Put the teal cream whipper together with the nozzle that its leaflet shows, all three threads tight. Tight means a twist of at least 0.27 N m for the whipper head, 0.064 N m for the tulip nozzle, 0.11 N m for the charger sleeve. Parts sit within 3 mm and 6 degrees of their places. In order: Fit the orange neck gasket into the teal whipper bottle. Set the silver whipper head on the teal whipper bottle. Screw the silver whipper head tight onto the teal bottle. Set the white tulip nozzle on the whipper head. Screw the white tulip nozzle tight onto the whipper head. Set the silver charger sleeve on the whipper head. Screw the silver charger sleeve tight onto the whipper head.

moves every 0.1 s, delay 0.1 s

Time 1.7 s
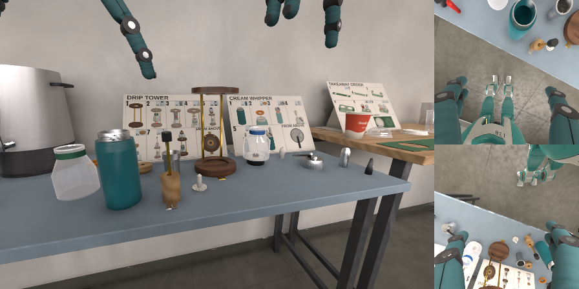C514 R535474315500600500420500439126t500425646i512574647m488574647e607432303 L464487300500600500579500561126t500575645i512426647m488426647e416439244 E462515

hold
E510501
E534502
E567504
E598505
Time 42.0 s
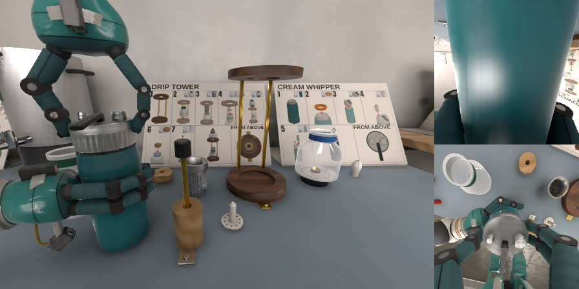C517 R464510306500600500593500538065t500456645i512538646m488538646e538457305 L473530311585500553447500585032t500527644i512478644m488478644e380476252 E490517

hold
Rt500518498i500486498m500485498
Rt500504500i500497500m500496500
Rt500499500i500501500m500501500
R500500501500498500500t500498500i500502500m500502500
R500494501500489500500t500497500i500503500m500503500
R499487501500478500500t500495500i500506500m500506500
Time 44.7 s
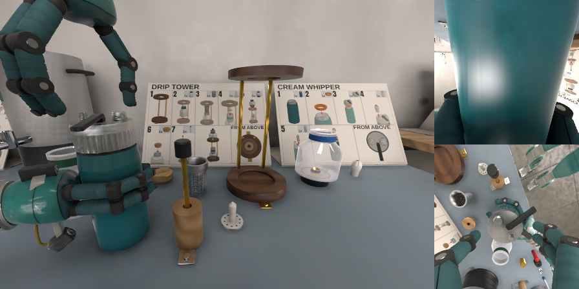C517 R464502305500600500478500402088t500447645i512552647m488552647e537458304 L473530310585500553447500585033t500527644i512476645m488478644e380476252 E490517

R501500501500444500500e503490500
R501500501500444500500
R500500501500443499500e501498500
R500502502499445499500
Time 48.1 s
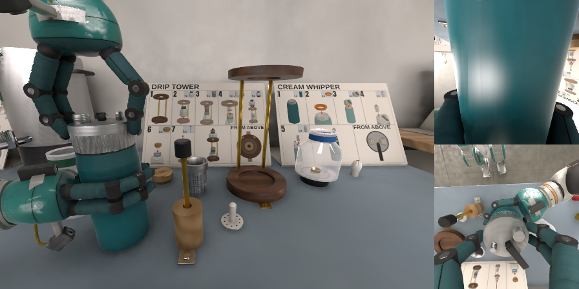C517 R463511305500600501400500507066t500456645i512538646m488539647e537459304 L473530310585500553447500585033t500527644i512477645m488477645e380476252 E490517

R498500502500558501500
R499500502501557501500
R500500502501557501500e502498501
R500500502501557501500
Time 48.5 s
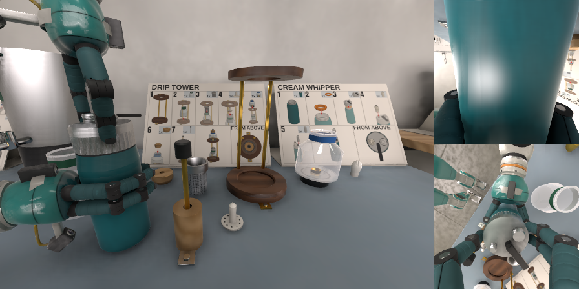C517 R463511306501600500442500581066t500456645i512538646m488539647e536459304 L473530311585500553447500585033t500527644i512477645m488477645e380476252 E490517

R500500502501557501500
R501500502501557501500e502495500
R501500502501557501500
R501500501501557500500
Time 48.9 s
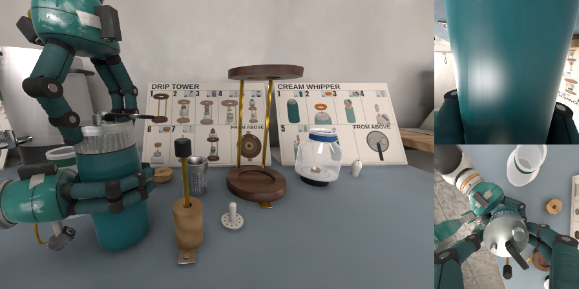C517 R463511306500600500524500597065t500456645i512538646m488540647e537457304 L473530311585500553447500585033t500527644i512477645m488477645e380475252 E490517

R502500501501558500500
R502500501501554500500e502495500
R501500501501533500500
R500500500501511500500
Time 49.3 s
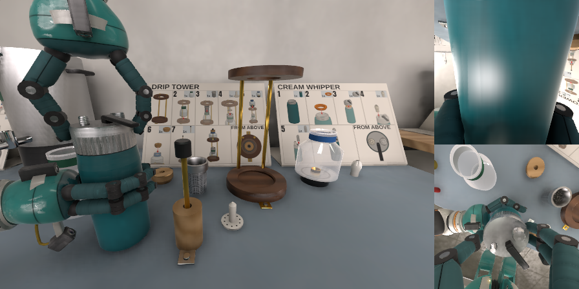C517 R464511306500600500589500545065t500456645i512538646m488540647e538456304 L473530311585500553447500585033t500527644i512477645m488477645e380476253 E490517

hold
R500500500500500500500
Rt500521497i500485498m500484498
Rt500507500i500495500m500494500
Rt500499500i500501500m500501500
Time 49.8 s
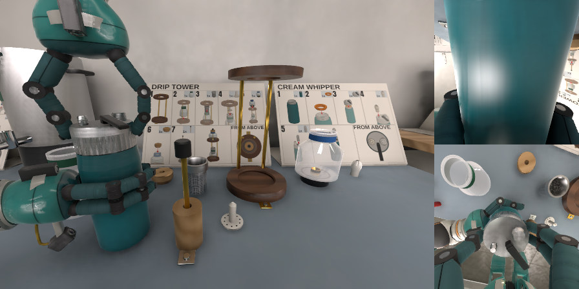C517 R464511306500600500593500536067t500456646i512539647m488541647e538456305 L473530311585500553447500585033t500527644i512477645m488477645e380476253 E490517

Rt500498500i500502500m500502500
R500499500500498500500t500497500i500503500m500503500
R499496500500488500500t500496500i500504500m500504500
R499492500500475499500t500491500i500511500m500511500
R499487500499460499500t500494500m500509500
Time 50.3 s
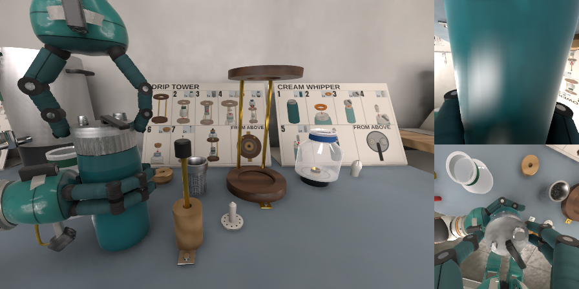C517 R464510307500600500587500548075t500452646i512543647m488545647e538455304 L473530310585500553447500585033t500527644i512477645m488477645e380476252 E490517

R499484500499449500500
R499485500499444500500m500501500e498493498
R498489500500443500500e497494498
R498494499500443500500e497499499
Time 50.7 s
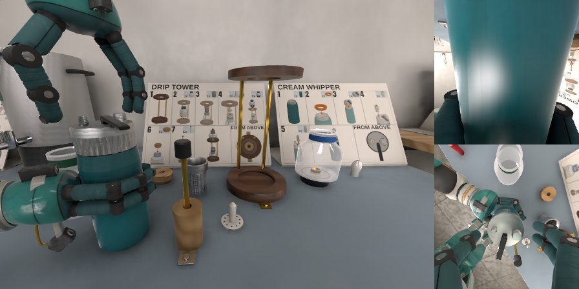C517 R463504307500600500529500596088t500447646i512552647m488552647e537454304 L473530310585500553447500585033t500527644i512477645m488477645e380476252 E490517

R499499499499443499500e498503500
R499500499499444499500
R499500498500443500500
R500500498500443500500
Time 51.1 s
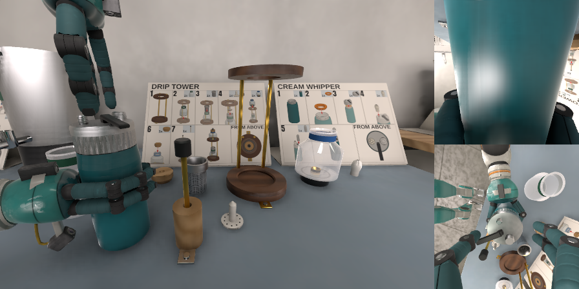C517 R463502306501600500446501584088t500447646i512552647m488552647e536454304 L473530310585500553447500585033t500527644i512477645m488477645e380476252 E490517

R500500498499443500500e500501500
R500500498499443500500
R501502499500446500500
R501510499500458500500
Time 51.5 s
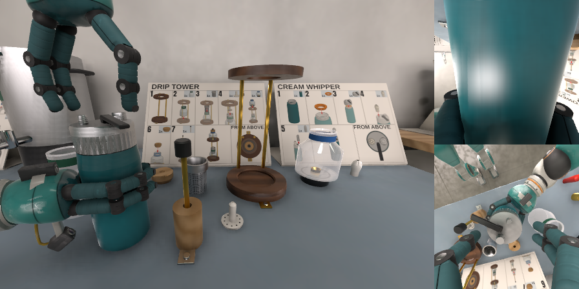C517 R463502305500600500401500513088t500447646i512552647m488552647e536455304 L473530310585500553447500585033t500527644i512477645m488477645e380476252 E490517

R500518500500472500500
R500519500500485500500
R500516500500494500500
R500509500
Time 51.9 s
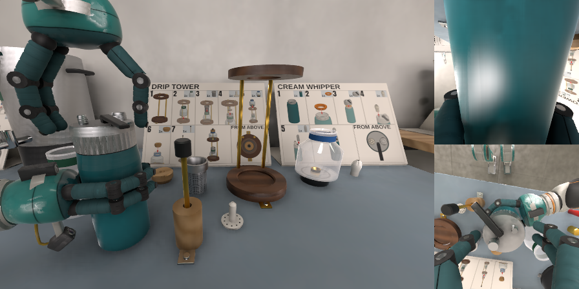C517 R463509305500600500403500476088t500447646i512552647m488552647e537460304 L473530310585500553447500585033t500527644i512477645m488477645e380476252 E490517

hold
hold
R501500500t500505500i500496500m500497500
R502500501500501500500t500513500i500488500m500489500
R502500501i500488500
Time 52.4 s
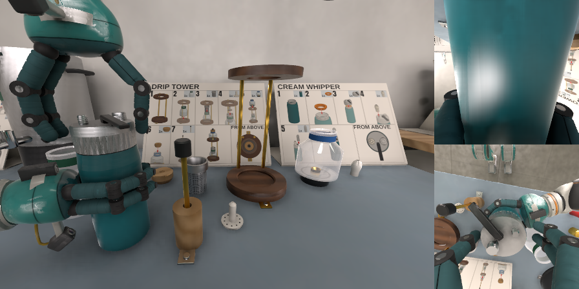C517 R463511305500600500403500475087t500448646i512551647m488551647e537461305 L473530310585500553447500585033t500527644i512477645m488477645e380476252 E490517

R502501500500502500500t500504500i500488500m500489500e502497500
Rt500496500i500500499m500501500
R500500500500505500500t500506499i500494499m500495499 L500500500
R499501501500525500500t500519498i500488499m500489499
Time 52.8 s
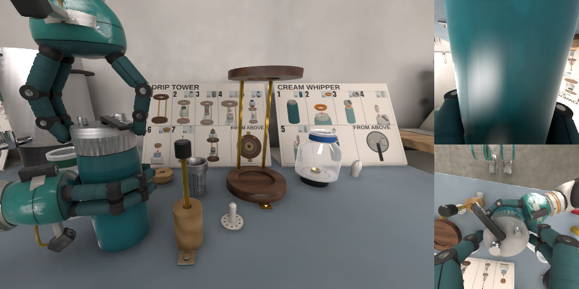C517 R464511305500600500403500477070t500454646i512541647m488542647e538461305 L473530310585500553447500585033t500527644i512477645m488477645e380476252 E490517

R499500501500546500500t500524496i500483498m500483497
R499500501500555500500t500521497
R499500502500557500500t500527495i500477496m500477496e500497500
R500500502501557500500
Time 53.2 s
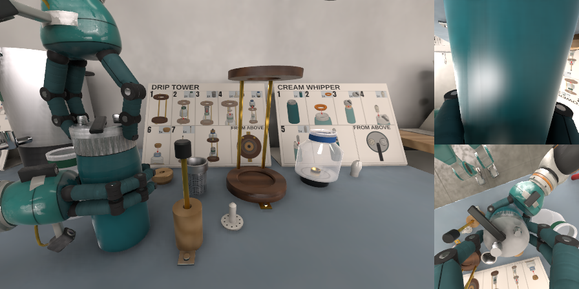C517 R464512305500600500406501535066t500457645i512539646m488540647e537461305 L473530310585500553447500585033t500527644i512477645m488477645e380476252 E490517

R500500503501557500500
R501500503501557501500
R501500502501554501500e503497501
R501500502501541500500
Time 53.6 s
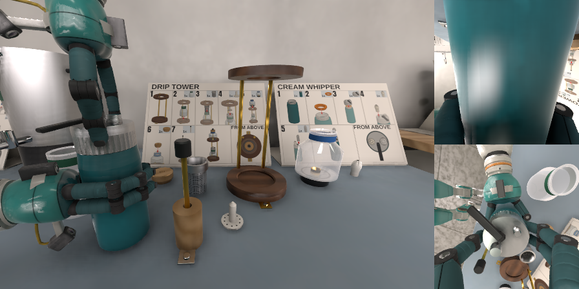C517 R464512306500600499466501594065t500457645i512538646m488539647e537460305 L473530311585500553447500585033t500527644i512477645m488477645e380475253 E490517

R501500502501527500500
R501500501501521500500
R502500501501520500500
R502500502501520500500
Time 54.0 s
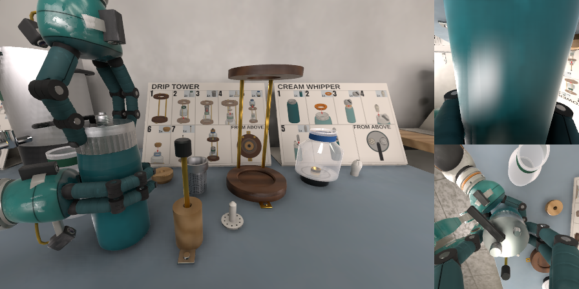C517 R464511306500600499515501599065t500457645i512538646m488539647e538460305 L473530311585500553447500585033t500527644i512477645m488477645e380475253 E490517

R501500502501519500500
R501500501501519499500
R502500501501520499500 Li500508498m500508499
R502500501501520500500
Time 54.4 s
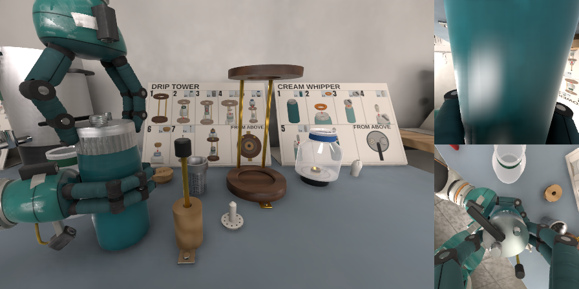C517 R464511306500600499543501590065t500456645i512538646m488539647e538460305 L473530311585500552448500585033t500527644i512477645m488477645e380475253 E490517

R502500502501519500500
R501500501501515499500
R501500501501510499500
R501500501501508499500e501496499
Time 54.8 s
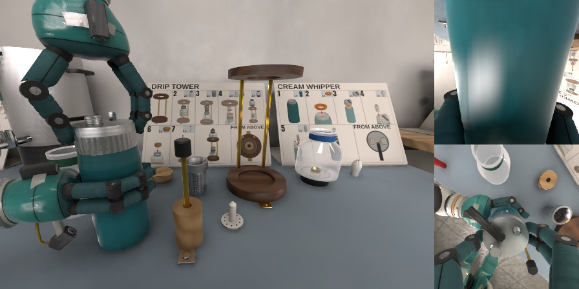C517 R464511306500600499564501577065t500456645i512538646m488539647e538460305 L473530310586500552448500586032t500527644i512478644m488477645e380475253 E490517

R500500500500498500500 L500500500500500500500
hold
hold
hold
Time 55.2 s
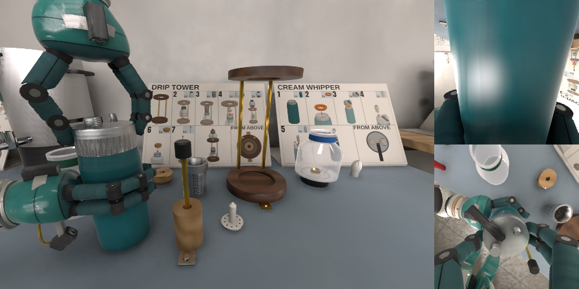C517 R464512306499600499565501576065t500457645i512538646m488539647e538460305 L473530310586499551449500586032t500527644i512478644m488477645e381476253 E490517

hold
Rt500516498i500488498m500488498
Rt500501500i500499500m500499500
Rt500499500i500501500m500501500
Rt500498500i500502500m500502500
Rt500497500i500503500m500503500
Rt500494500i500509500m500508500 Lt500475490i500506500m500509499
Rt500490500i500512500m500511500
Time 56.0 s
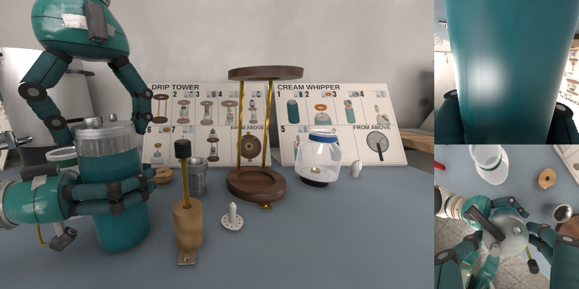C517 R464512306500600499565501576071t500453645i512541646m488542647e538460305 L473530310586500552448500586032t500527644i512478644m488477645e381476253 E490517

Rt500494500m500509500
Rt500498500
Ri500502500
hold
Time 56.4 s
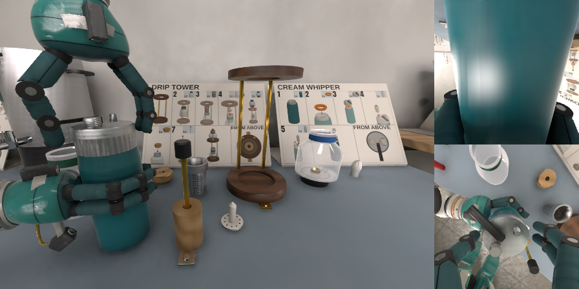C517 R464512306500600499565501576089t500446645i512553647m488553647e538460305 L473530310586500552448500586033t500527644i512477645m488477645e380476253 E490517

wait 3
R501489500500493500500t500508500i500492500m500493500
R502476500500484500500t500513500i500488500m500488500
R505463502500475500500i500488500m500488500
R510455503500468500500i500488500m500488500
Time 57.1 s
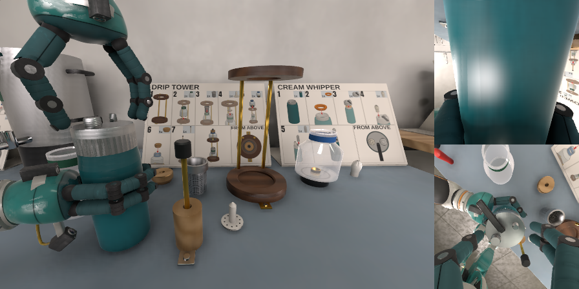C517 R465505307500600500551501586072t500455645i512544647m488545647e538457305 L473530310586500552448500586033t500527644i512477645m488477645e380476253 E490517

R517453504500465499500t500503500i500489500m500489500e512467497
R524456506500464499500t500503500i500495500m500495500e520460496
R532463510500466500500t500504500i500496500m500495500e528465497
R539471512499468500500t500505500e537475498
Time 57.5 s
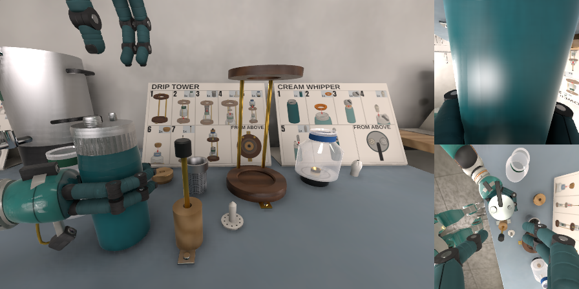C517 R473484309500600500500500600057t500460645i512534647m488534647e544443304 L473530311586500552448500586033t500527644i512477645m488477645e380475253 E490517

R544480514499472499500t500505500i500498500e540482498
R547488515500476499500t500501500e544489498
R548493515500479500500t500504499i500496499m500496499e543498499
R549497516499481500500t500502500i500499500m500500499e543505499
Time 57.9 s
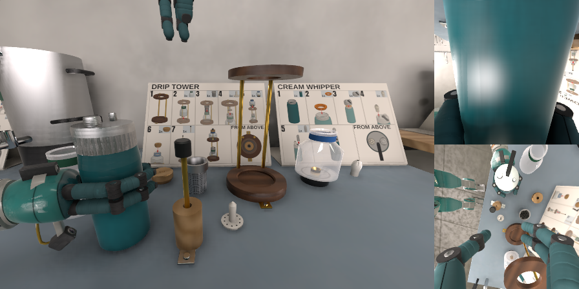C517 R493476316500600500461499592051t500465645i512532647m488532647e562434303 L473530310586500552448500586033t500527644i512477645m488477645e380475253 E490517

R549497516499480499500t500504500i500498500m500498500e542501495
R548497516500478499500t500501500i500501500m500502500e540497490
R548496516500476500500i500501500e540500489
R548497517500474500500t500499500e537506490
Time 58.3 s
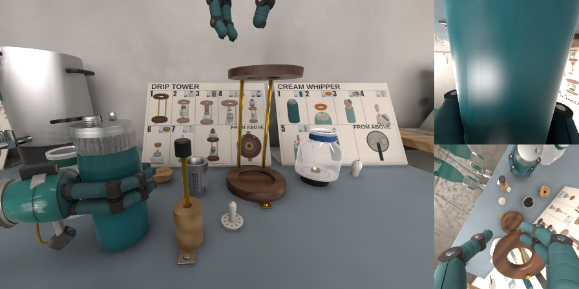C517 R515475323500600500434500575046t500468645i512531646m488531646e581435300 L473530310586500552448500586033t500527644i512477645m488477645e380475253 E490517

R548496518500472500500e533503488
R547495519500469499500e530500486
R547495519500467499500e526501487
R547497519500467500500e524506489
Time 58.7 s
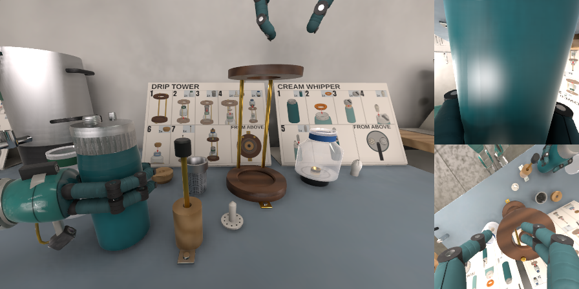C517 R537473331500600500408499539048t500467645i512532646m488532646e597436295 L473530310586500552448500586033t500527644i512477645m488477645e380475253 E490517

R547502520500470500500e523508489
R547507519500474499500e520508490
R546511518500478499500e520509489
R545516519500481500500e518510490
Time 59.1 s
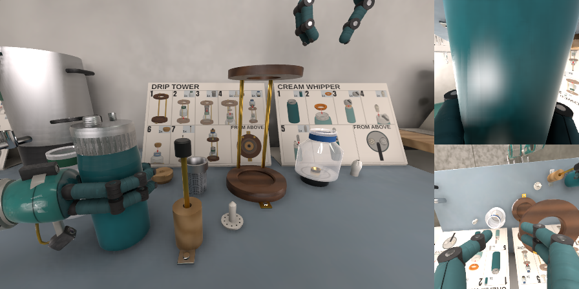C517 R558475339500600500400500497048t500467645i512532646m488532646e607439290 L473530310586500552448500586033t500527644i512477645m488477645e380475253 E490517

R544518518500485500500
R543522517500488500500
R542523517501490500500
R540527516501490500500
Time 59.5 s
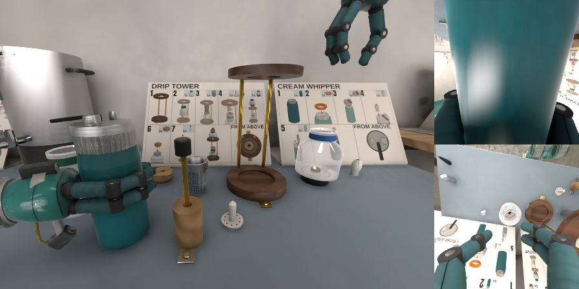C517 R578483347499600499403499475048t500467645i512532646m488532646e614444286 L473529310586500552448500586033t500527644i512477645m488477645e380475253 E490517

R537531515501489500500
R535534514500487499500
R531538513500483499500
R526542512501479500500
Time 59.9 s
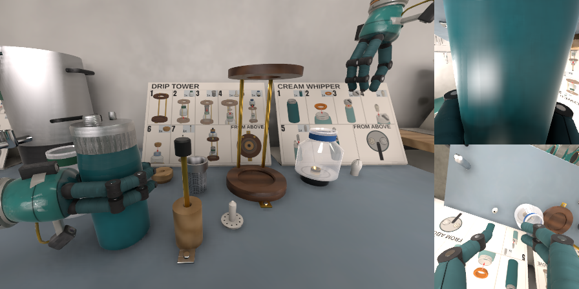C517 R594498353500600499410500457048t500467645i512532646m488532646e618449284 L473529310586500552448500586033t500527644i512477645m488477645e380475253 E490517

R521545509501476500500
R517547507501474500500
R512545505501474500500
R508541504501475500500
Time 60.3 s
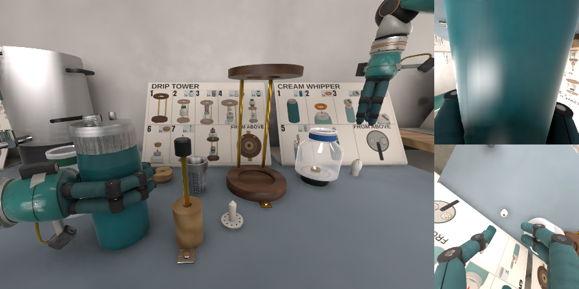C517 R603518357500600500431500427048t500467645i512532646m488532646e620457284 L473529310586500552448500586033t500527644i512477645m488477645e380475253 E490517

R504534502501479500500
R502527501500483500500e499508501
R501520501500487500500e498504502
R500514501500491500500
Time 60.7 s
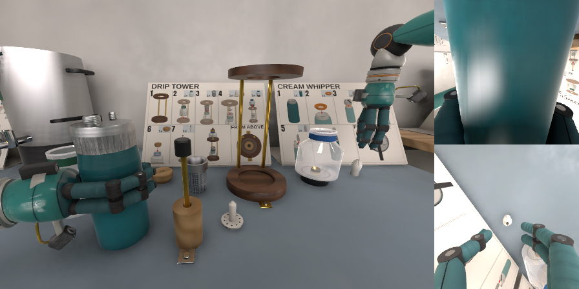C517 R605532358500600500456500410048t500467645i512532646m488532646e620463285 L473530310586500552448500586033t500527644i512477645m488477645e380475253 E490517

R500508500500495500500
R500502500
hold
hold
R499504500
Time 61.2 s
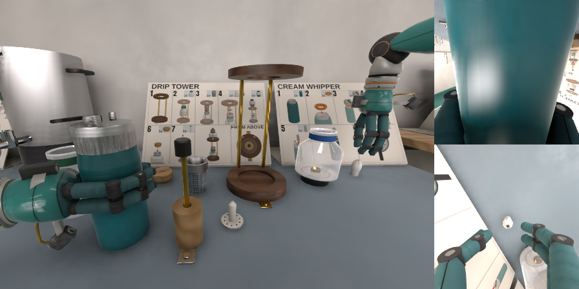C517 R605535358500600500462500407048t500467645i512532646m488532646e620464286 L473530310586500552448500586033t500527644i512477645m488477645e380475253 E490517

R499510500
R499516501
R499520501
R500520501
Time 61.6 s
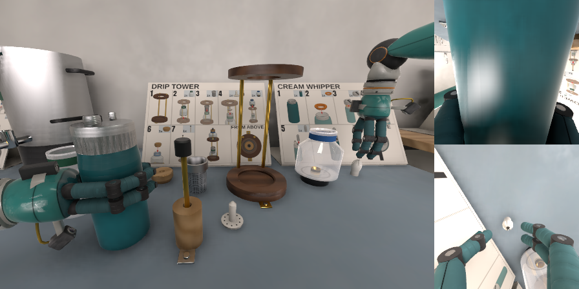C517 R605539358500600500462500407048t500467645i512532646m488532646e619466286 L473530310586500552448500586033t500527644i512477645m488477645e380475253 E490517

R500518500
R500513500
R500508500 Li500508499
hold
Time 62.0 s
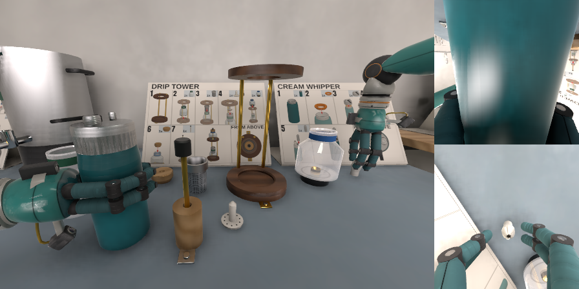C517 R605547358500600500462500407048t500467645i512532646m488532646e618470287 L473530310586500552448500586033t500527644i512477645m488477645e380475253 E490517

hold
hold
R500501500t500508500i500492500m500492500
R500503500t500512500i500488500m500489500
Rt500512500i500488500m500489500
